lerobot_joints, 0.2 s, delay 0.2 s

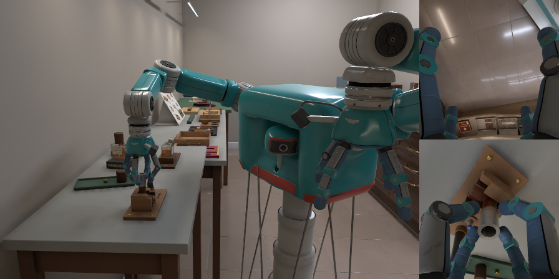R joints 105 36 -94 80 110 -78 100, 507 -88 101, 0 -1 -100, 78 -63 1, 33, tips 0 -24 123, 24 0 123, 0 23 123, -23 0 123. L joints 137 106 -118 105 -68 101 -69, 350 491 245, 0 0 -100, 0 -100 0, 126, tips 0 73 123, 73 0 123, 0 -73 123, -73 0 123. Torso joints 422. Base. Camera 757 801 441, -45 -86 -24, -89 46 0
{"right_j1.pos": 105.4, "right_j2.pos": 35.7, "right_j3.pos": -94.5, "right_j4.pos": 80.1, "right_j5.pos": 110.3, "right_j6.pos": -77.6, "right_j7.pos": 100.1, "right_grip.pos": 26, "right_thumb_x.pos": 0.0, "right_thumb_y.pos": -23.8, "right_thumb_z.pos": 122.9, "right_index_x.pos": 23.7, "right_index_y.pos": 0.0, "right_index_z.pos": 122.7, "right_middle_x.pos": 0.0, "right_middle_y.pos": 23.0, "right_middle_z.pos": 122.6, "right_ring_x.pos": -23.4, "right_ring_y.pos": 0.0, "right_ring_z.pos": 123.0, "left_j1.pos": 136.6, "left_j2.pos": 106.1, "left_j3.pos": -117.9, "left_j4.pos": 104.7, "left_j5.pos": -68.1, "left_j6.pos": 100.5, "left_j7.pos": -69.3, "left_grip.pos": 100, "left_thumb_x.pos": 0.0, "left_thumb_y.pos": 72.7, "left_thumb_z.pos": 123.1, "left_index_x.pos": 72.8, "left_index_y.pos": 0.0, "left_index_z.pos": 123.1, "left_middle_x.pos": 0.0, "left_middle_y.pos": -72.8, "left_middle_z.pos": 123.1, "left_ring_x.pos": -72.8, "left_ring_y.pos": 0.0, "left_ring_z.pos": 123.1, "t1.pos": 421.8, "forward.pos": 0.0, "left.pos": 0.0, "turn_left.pos": 0.0}

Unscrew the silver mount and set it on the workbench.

{"right_j1.pos": 106.1, "right_j2.pos": 35.7, "right_j3.pos": -95.6, "right_j4.pos": 79.9, "right_j5.pos": 111.6, "right_j6.pos": -76.7, "right_j7.pos": 113.9, "right_grip.pos": 26, "right_thumb_x.pos": 0.0, "right_thumb_y.pos": -23.8, "right_thumb_z.pos": 122.8, "right_index_x.pos": 23.8, "right_index_y.pos": 0.0, "right_index_z.pos": 122.6, "right_middle_x.pos": 0.0, "right_middle_y.pos": 22.6, "right_middle_z.pos": 122.9, "right_ring_x.pos": -23.1, "right_ring_y.pos": 0.0, "right_ring_z.pos": 123.5, "left_j1.pos": 136.6, "left_j2.pos": 106.1, "left_j3.pos": -117.9, "left_j4.pos": 104.6, "left_j5.pos": -68.0, "left_j6.pos": 100.6, "left_j7.pos": -69.3, "left_grip.pos": 100, "left_thumb_x.pos": 0.0, "left_thumb_y.pos": 72.7, "left_thumb_z.pos": 123.1, "left_index_x.pos": 72.8, "left_index_y.pos": 0.0, "left_index_z.pos": 123.1, "left_middle_x.pos": 0.0, "left_middle_y.pos": -72.8, "left_middle_z.pos": 123.1, "left_ring_x.pos": -72.8, "left_ring_y.pos": 0.0, "left_ring_z.pos": 123.1, "t1.pos": 421.6, "forward.pos": 0.0, "left.pos": 0.0, "turn_left.pos": 0.0}
